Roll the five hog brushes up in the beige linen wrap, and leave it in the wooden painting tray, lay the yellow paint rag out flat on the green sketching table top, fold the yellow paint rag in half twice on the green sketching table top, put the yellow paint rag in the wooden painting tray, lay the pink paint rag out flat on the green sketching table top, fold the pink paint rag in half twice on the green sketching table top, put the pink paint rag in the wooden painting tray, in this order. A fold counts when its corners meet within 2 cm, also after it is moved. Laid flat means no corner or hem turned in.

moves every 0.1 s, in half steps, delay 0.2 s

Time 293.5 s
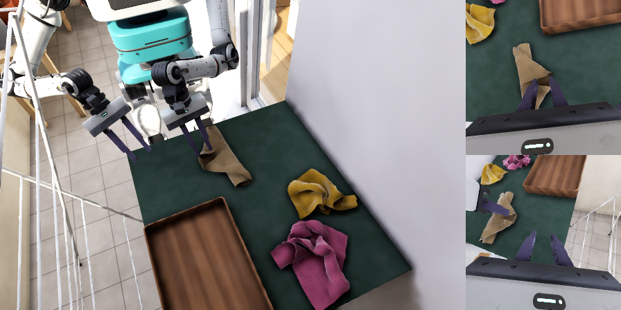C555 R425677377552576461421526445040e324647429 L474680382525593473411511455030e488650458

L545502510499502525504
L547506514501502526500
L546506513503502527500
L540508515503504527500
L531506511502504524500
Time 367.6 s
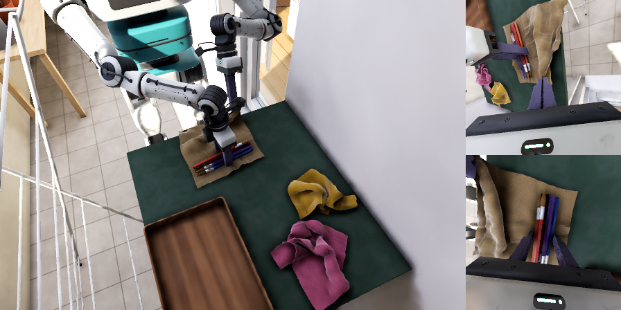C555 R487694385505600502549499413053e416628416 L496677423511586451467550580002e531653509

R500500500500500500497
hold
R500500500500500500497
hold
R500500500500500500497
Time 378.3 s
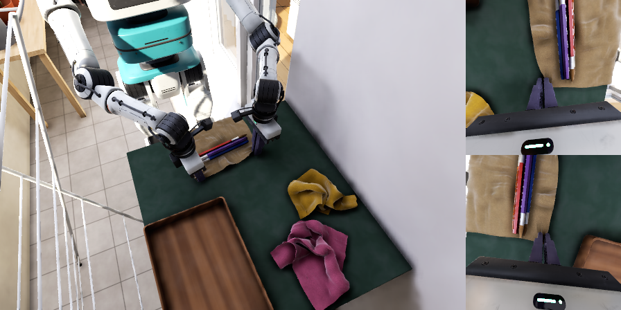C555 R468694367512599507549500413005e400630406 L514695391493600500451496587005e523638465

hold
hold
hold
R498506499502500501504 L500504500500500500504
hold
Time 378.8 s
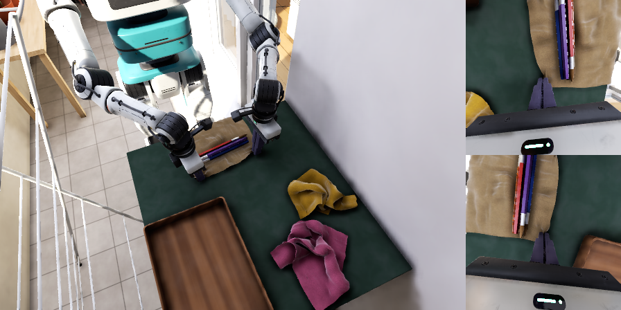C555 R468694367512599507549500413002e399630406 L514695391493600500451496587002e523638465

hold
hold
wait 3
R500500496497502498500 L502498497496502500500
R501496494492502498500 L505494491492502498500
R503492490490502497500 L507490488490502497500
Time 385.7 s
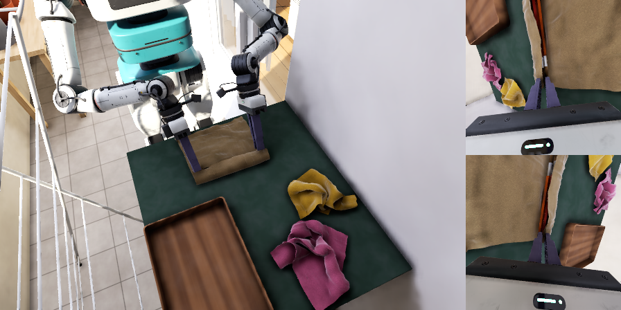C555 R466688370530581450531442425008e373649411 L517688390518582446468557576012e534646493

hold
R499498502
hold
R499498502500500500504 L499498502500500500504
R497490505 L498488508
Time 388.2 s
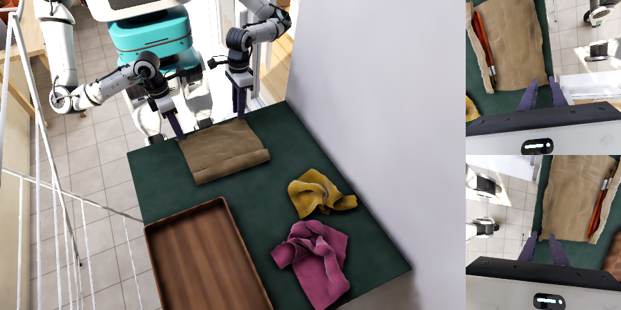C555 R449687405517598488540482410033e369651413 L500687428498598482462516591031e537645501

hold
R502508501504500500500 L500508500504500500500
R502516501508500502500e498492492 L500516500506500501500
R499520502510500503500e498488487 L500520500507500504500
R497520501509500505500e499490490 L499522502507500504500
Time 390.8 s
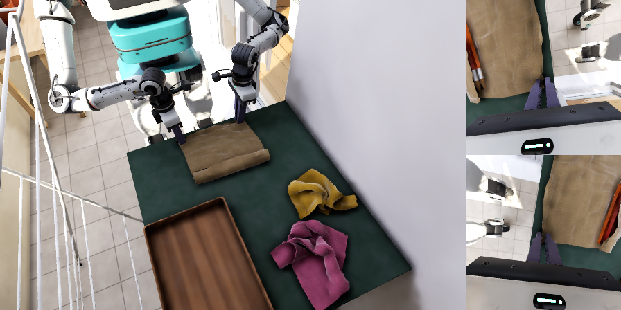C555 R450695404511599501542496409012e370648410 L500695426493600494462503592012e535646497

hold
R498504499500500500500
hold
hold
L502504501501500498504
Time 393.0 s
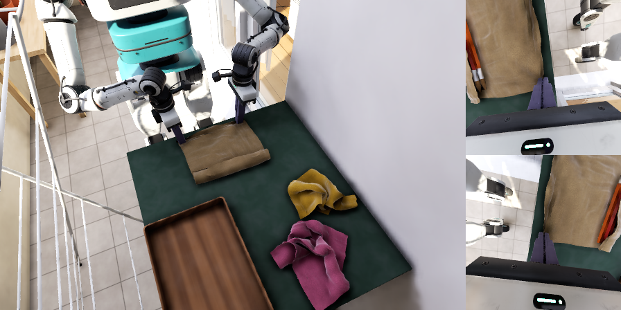C555 R450694404512599500541495409002e373654417 L500694426493600493462504592002e535646497

R496488511492502498500e486492492 L496488511490500497500
R495490513492502498500e485494494 L496490514490500497500
R495490516493502496500e487496495 L495490516492500498500
R494490518493502496500e487496495 L495490516493500496500
R495490513492500498500 L495490513493500496500
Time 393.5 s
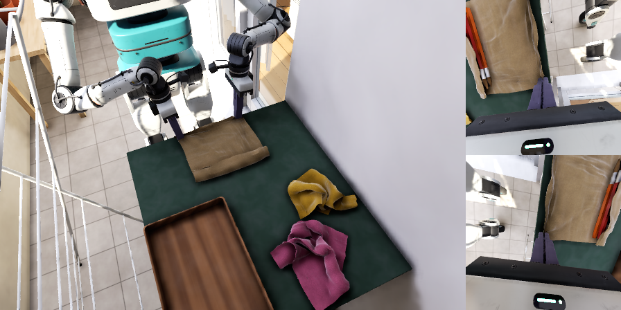C555 R448691407515599492539486409002e369652415 L499691430497599484462513592002e537645503

R498488508490500497500 L498488508493500496500
R502484501487502495500 L502482501492498493500
R504480493481502493500 L503478495492498490500
R505476487478500494500 L504472489490498489500
R505472484478500494500 L505468484491498488500
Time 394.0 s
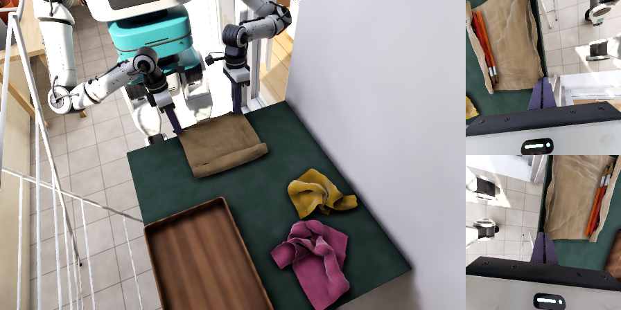C555 R448688410518597484537478410002e366652414 L498688432500598478463520590002e538645507

R506468482479500492500 L506466482493498489500
R506466482479500492500 L507464481493498489500e505490473
R508464482479500492500 L511460478487498490500e514478480
R512464479477500491500 L512458477484500493500e515478490
R514462476477500491500 L513458475481500493500
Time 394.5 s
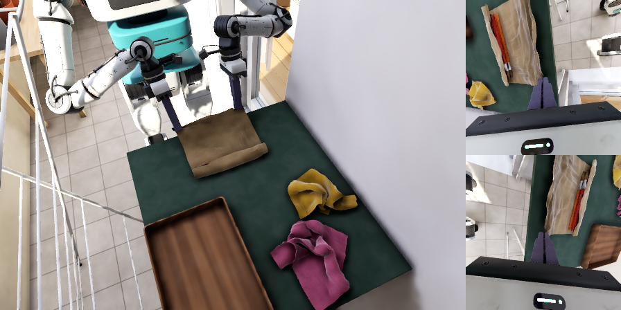C555 R449680406525589463534456417002e366650413 L500679428512594469464533587002e538643501

R514460473479500492500 L516456470482500492500
R516460470480500490500 L517458468482500492500
R517464468480500490500 L516462465482500492500
R517468468484500493500 L517466464484500493500
R518472466487500495500 L517470464485500494500
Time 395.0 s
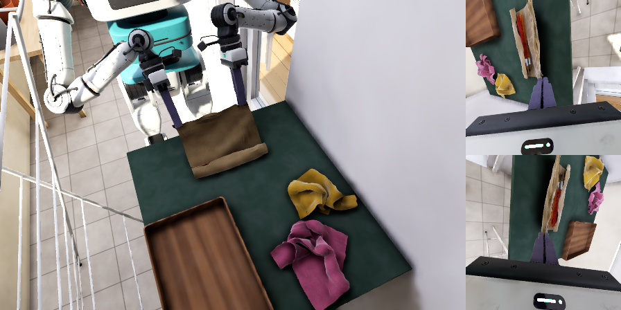C555 R453669399532578446530438428002e368647410 L504667421519587454467549580002e541639498

R518474462487500495500 L519472460487500495500
R519476460487500495500 L518474457487500495500
R517480459489500496500 L519478456487500495500
R518484457490500497500 L520484454487500495500
R521490457 L521492452
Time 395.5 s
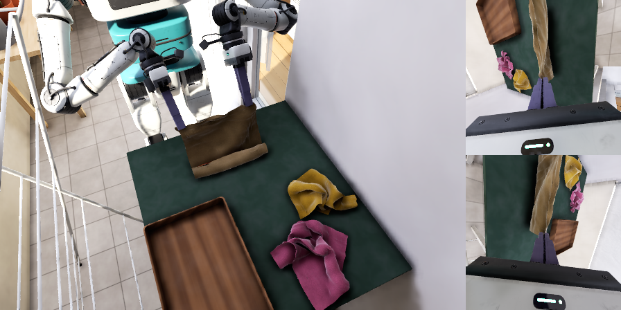C555 R457662390536569437526427436002e369644407 L508659411524580444470561574002e541637495

R522496455503500499500 L521496452
R523498453506500501500 L521496449
R520498454 L521498449
R517498459503500502500 L520500454
R515498467506500501500 L517500464
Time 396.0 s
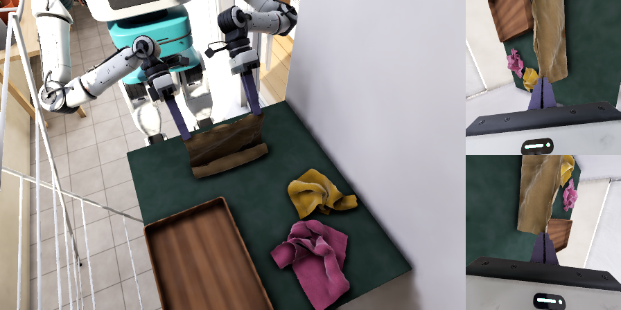C555 R463659377536567435525426438002e371640404 L514656397526575439471566569002e541636491

R508500482 L510498480497500501500
R503500495
hold
R500500500 L502500501
hold
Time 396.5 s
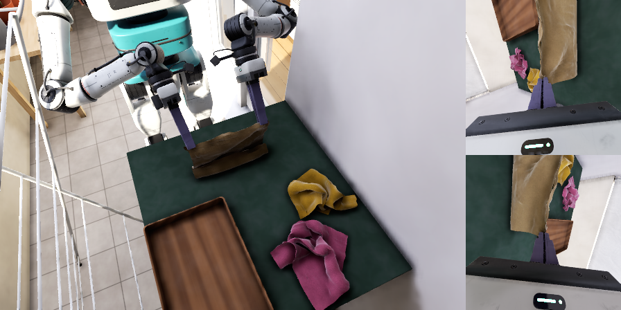C555 R467659369536569437526428436002e373638402 L518656389525575438471567569002e540635487

hold
hold
hold
hold
hold
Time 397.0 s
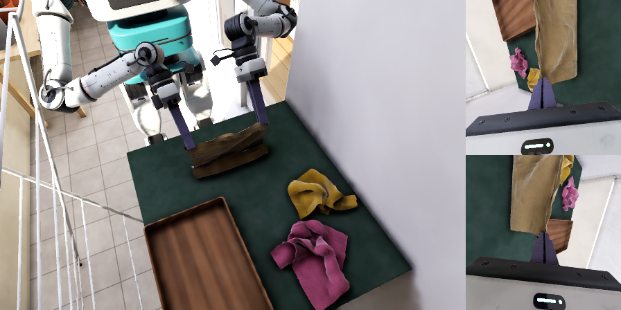C555 R467659369536569437526428436002e373638402 L518656389525574438471567569002e540635487

hold
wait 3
Re506520513
Re513540529
Re517546538
Re517540538
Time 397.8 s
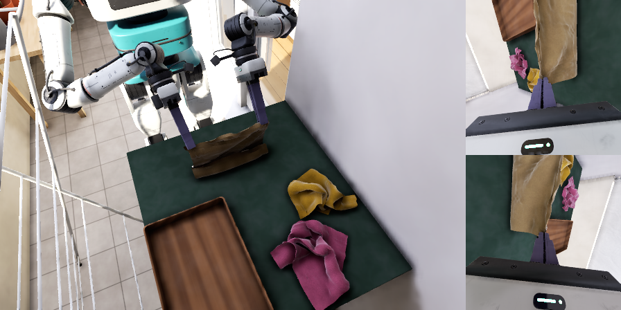C555 R467659369536569437526428436002e373640404 L518656389525575438471567569002e540636487

hold
hold
hold
hold
hold
R506508485505500503500 L505508484506500501500
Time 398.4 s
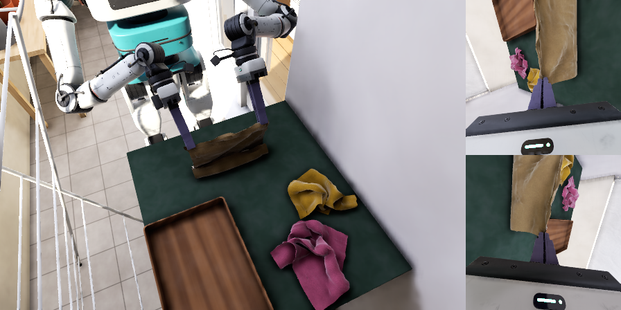C555 R466659369535569437526428436002e376647410 L518656389525575438471567569002e540636487

R511516469513500505500 L510516467513500505500
R515520460515500506500 L515522455515500506500
R514522457515500506500 L517524452515500506500
R516526458518498506500 L516528454515500506500
R516532458519498507500 L516534454516500507500
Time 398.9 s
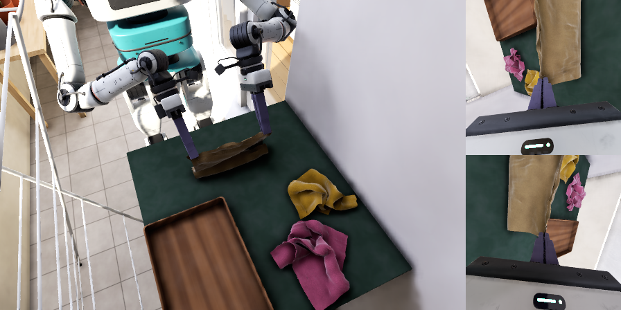C555 R469662363532576443529435430002e379645408 L520660381523581446469559575002e538634481

R515538460521500508500 L517542456519500507500
R513540463521500508500 L515544460518500506500
R512540468516500507500 L510546467515500506500
R509540473515500506500 L510546471515500506500
R506542482516500507500 L508546479513500505500
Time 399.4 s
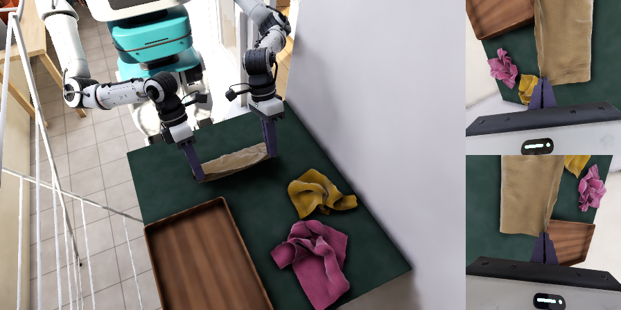C555 R473672352526588459534452419002e388638406 L525671370517590461465543584002e531631467

R503542488516500507500 L505544487513500505500
R500538496511500504500 L503542495511500504500
R500536500508500502500 L500540500508500502500
R500536504508500502500 L500538504506500501500
R500534504510500503500 L500536504505500503500
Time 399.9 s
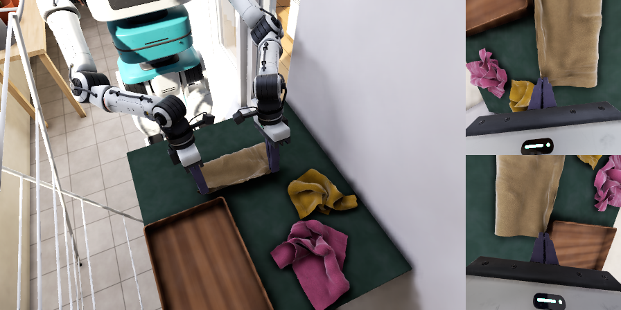C555 R474683348521594472536466413002e396633405 L526683365512595472463530588002e524628459

R498530503509500505500 L500530504507500504500
R498522503507500504500 L498524503507500504500
R499512502 L497512501
hold
hold
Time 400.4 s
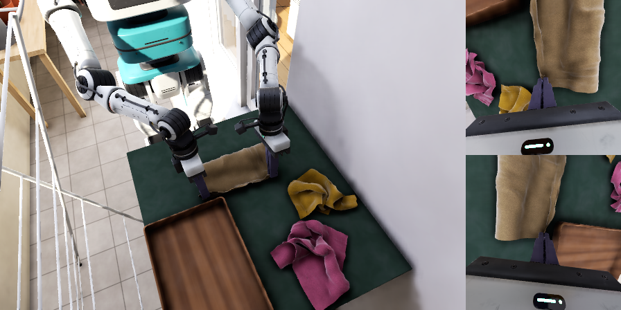C555 R474691349518596479537473411002e400631407 L526691367509597478463524590002e520629457

hold
R500500500502502501510 L502500501501500498510
R500500500502500501506 L502500501501500498506
R502500501500500500508 L500500500500500500508
R500500500
R500500500500500500503 L500500500500500500510
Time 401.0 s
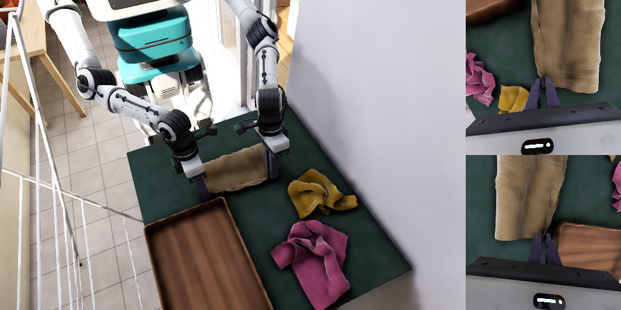C555 R474691349518596479537474411012e401631407 L526691367509597478463524590012e520629456

hold
hold
hold
R500498500 L500498500
R499486502 L501486498
R499472502500500500503 L501470498500500500504
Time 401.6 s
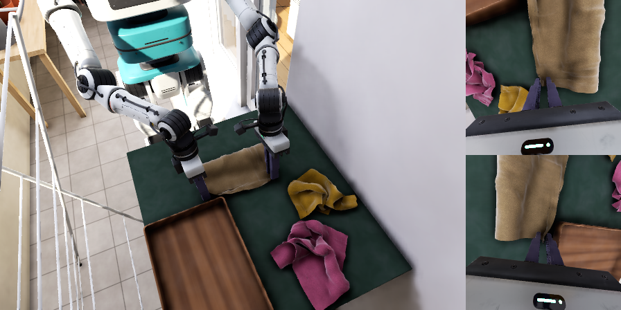C555 R474691349518596479537474411015e401631407 L526691367509597478463524590016e520629456

R498460503 L501460498
R500458504500500500514 L501460498499498502500
R503464514504500498500 L501466498498488503500
R511472525508500498519 L502476501494476506503
R522478537510498499500 L502482501493472508500
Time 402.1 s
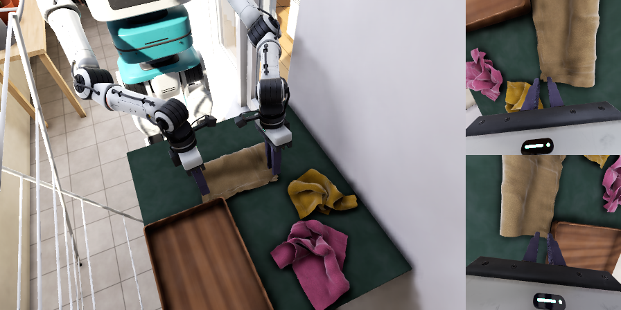C555 R474683350518596479537474411029e400629405 L526683366509597478461524589020e521626456

R532482547510498499511 L505484503493470508500
R534488553511498497500 L509484505492470505500
R533492554509498496504 L508486507492472505503
R531502553510500499500 L508488507493472508500
R531510553513502501505 L508488507493472508500
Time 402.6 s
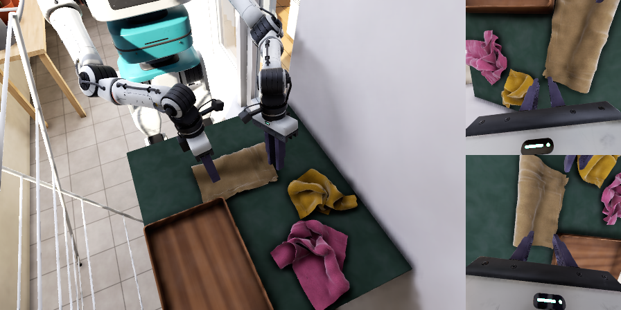C555 R481677362521597489537481409055e403628407 L528677367510596473437527573027e523627458

R530518555513500501500 L508490507493470508500
R528520554514500499504 L506492506493470508504
R527522549514502499500 L505492503492472505500
R523518539512502500500 L505492503492472505500
R512510523507500500500 L502494504492472509500
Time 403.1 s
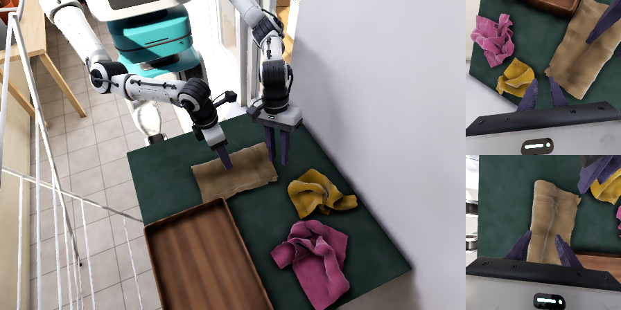C555 R489681377521598500537492407063e410629411 L529675369511595470418526551030e525630461

L501496503494470510500
L499496502494470510500
L499496502492470509500
R500500500 L501496503492470509500
L499496502491470511500
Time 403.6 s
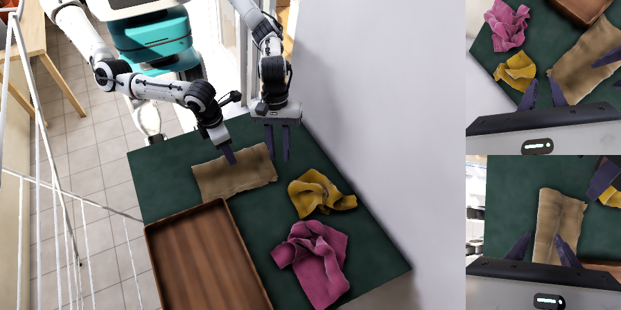C555 R491683381521598505536496407063e412629413 L530673369513593467405521524030e525633463

L499498502493470512500
L501498503494472510503
L501496503492472509500
L501498503492470509500
L500498500494470510500
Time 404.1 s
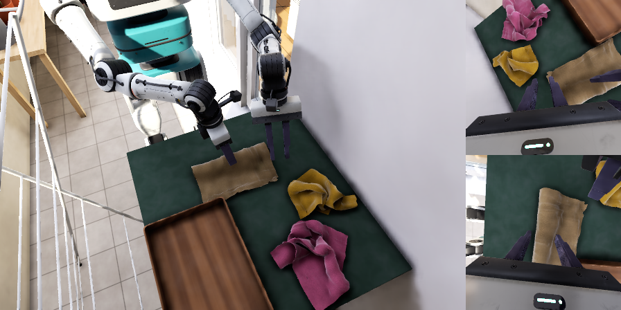C555 R491683381521598505537496407063e412629413 L530672370513592464401512495030e523636464

L500498500494470510500
L499498502491470511500
L502498501492472509500
L502498501496484507500
L500500500
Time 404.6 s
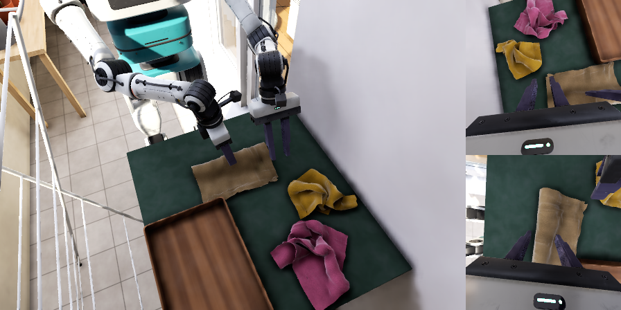C555 R491683381521598504537496407063e412629413 L530671370515591461406501466033e521640466

hold
hold
R500510500
R501522498501500498500
R501530498502500497500
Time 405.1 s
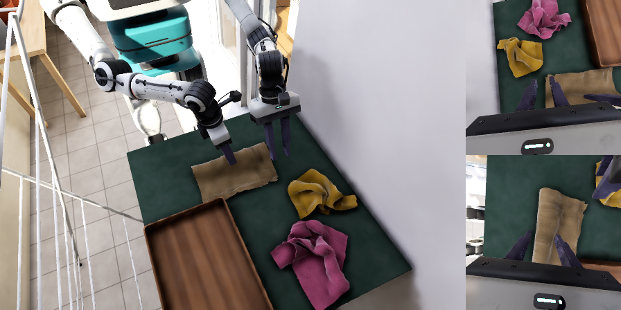C555 R491683381521598504536496407063e412629413 L530671370515591461407499462033e521640466

R501532498502500497500
R501532498502500497500
R503530499502500497503
R501522498
R501514498499500497500
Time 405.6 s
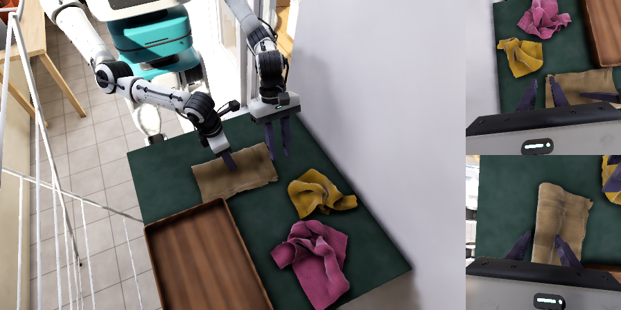C555 R492691380524597506536497407063e411631414 L530671370515591461407499462033e521640466

R500508500499500497500
R500502500
hold
R500502500500500500497
hold
hold
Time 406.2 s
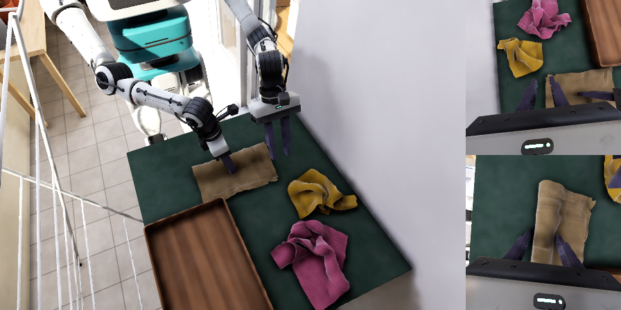C555 R492694380525596507536497407066e411633415 L530671370515591461407499462033e521640466

hold
R500502500500500500497
hold
R500500500500500500497
hold
hold
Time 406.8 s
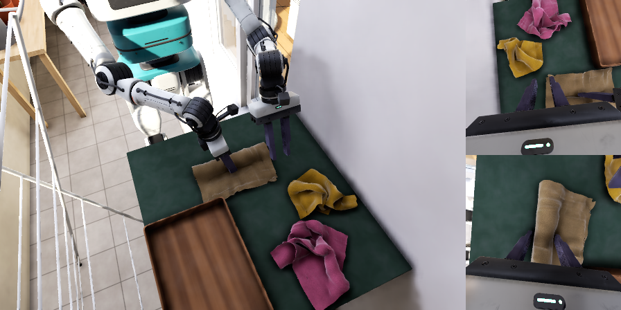C555 R492694380525596507536497407061e411633415 L530671370515591461407499462033e521640466

R501500503500500500497
hold
R500500500500500500497
R500500500
R500500500500500500497
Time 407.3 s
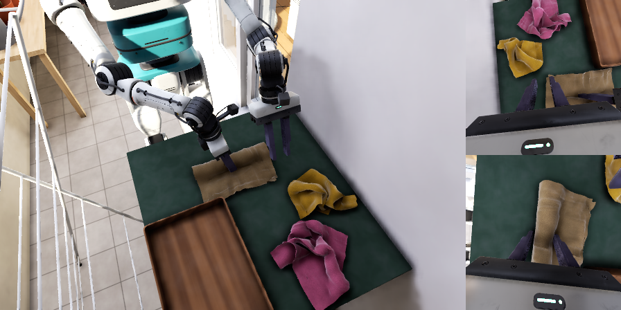C555 R492694381525597507536497407055e411633415 L530671370515591461407499462033e521640466

hold
R500500500500500500497
hold
R500500500500500500497
hold
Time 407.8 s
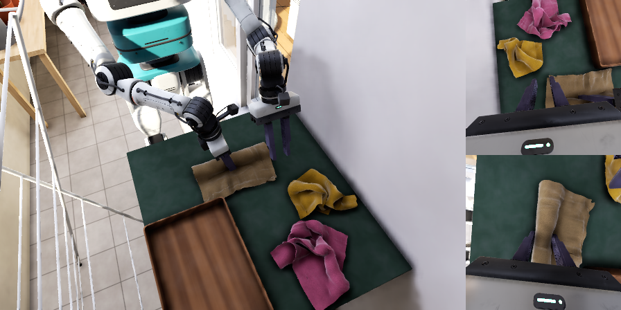C555 R492694381525597507536497407046e411633415 L530671370515591461407499462033e521640466

R500500500500500500497
hold
R500500500500500500497
hold
R500502500500500500497
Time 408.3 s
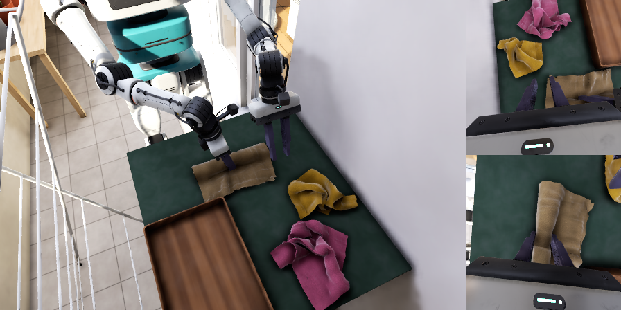C555 R492694381525596507536497407041e411633415 L530671370515591461407499462033e521640466

hold
R499500502500500500497
R499500502500500500497
R500502500
R500502500500500500497
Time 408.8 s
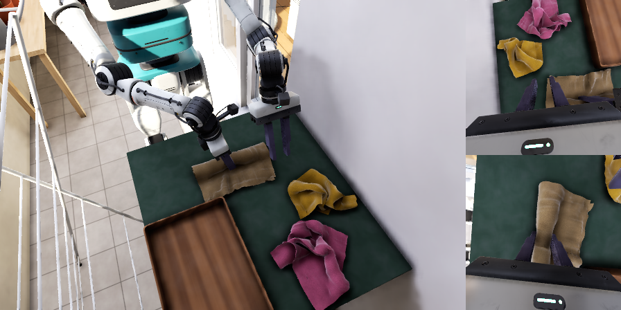C555 R492694381526596507536497407038e410633415 L530671370515591461407499462033e521640466

hold
hold
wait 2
R500498500
R500496500
R500494500
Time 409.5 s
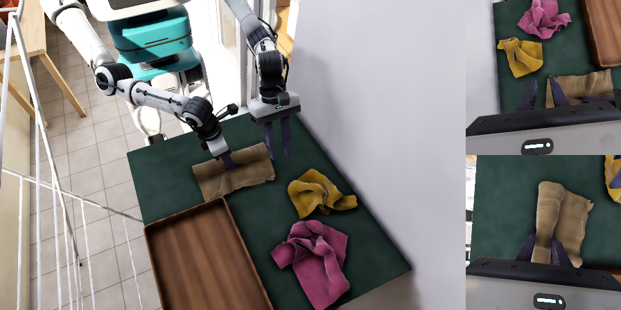C555 R492694381526596507536497407038e410633415 L530671370515591461407499462033e521640466

R500492500
R500490500
R501488498
R501482498
R502478501
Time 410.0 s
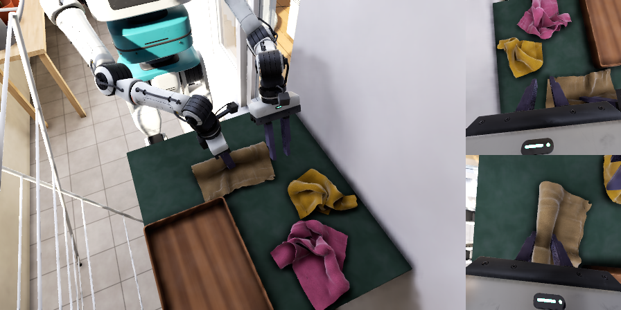C555 R492692381525596507536497407038e410633415 L530671370515591461407499462033e521640466

R499476502
R499478502500500500497
hold
R500496500
hold
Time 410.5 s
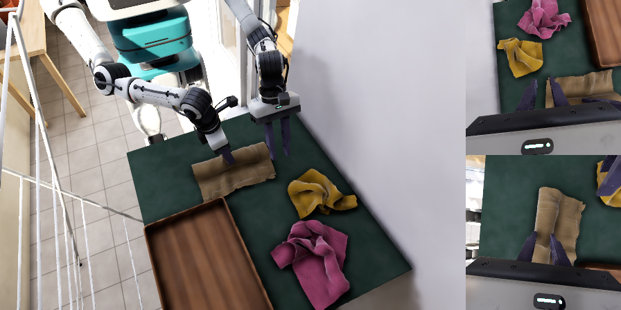C555 R492687381526596506536496407035e410632414 L530671370515591461407499462033e521640466

R500500500500500500497
hold
R500502500500500500497
hold
R500500500500500500497
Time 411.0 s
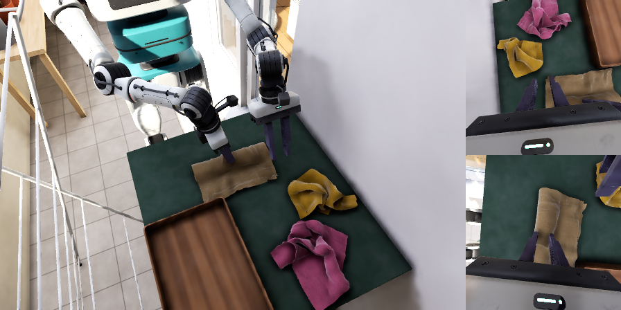C555 R492687381526596506536497407026e410632414 L530671370515591461407499462033e521640466

hold
R500498500500500500497
hold
R500500500500500500497
hold
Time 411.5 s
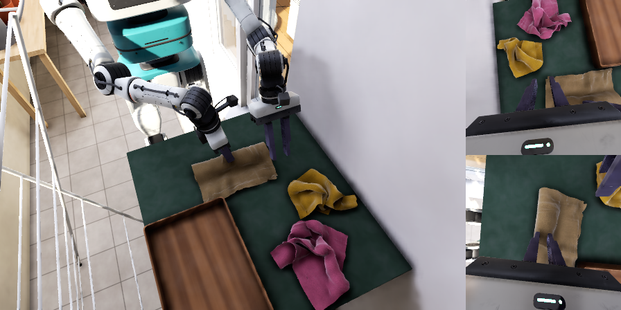C555 R492687381526596506536497407020e410632414 L530671370515591461407499462033e521640466

R500500500500500500497
hold
R500500500500500500497
hold
R500500500500500500497
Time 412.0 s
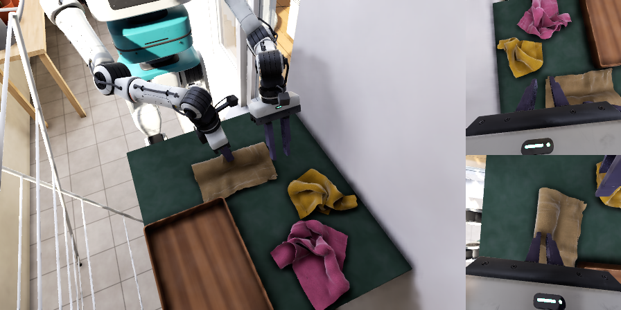C555 R492687381526596506536497407011e410632414 L530671370515591461407499462033e521640466

hold
R500500500500500500497
R500500500500500500519
R501500498499500502500
R501500498498500503540
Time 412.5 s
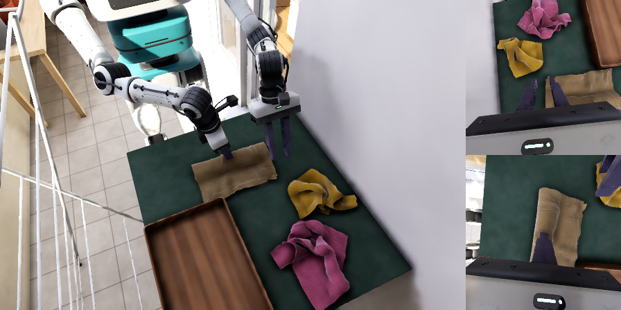C555 R492687381526596506536497407000e410632414 L530671370515591461407499462033e521640466

R503500499498500503540
R503500499499500502540
R501500498497500501533
R500504500
R500512500499500502500
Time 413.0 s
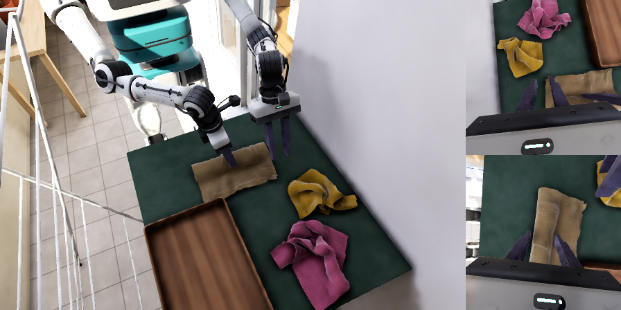C555 R492687381524597505536496407072e411631414 L530671370515591461407499462033e521640466

R500520500
R500526500
R500528500
R500524500
R500516500500500500492
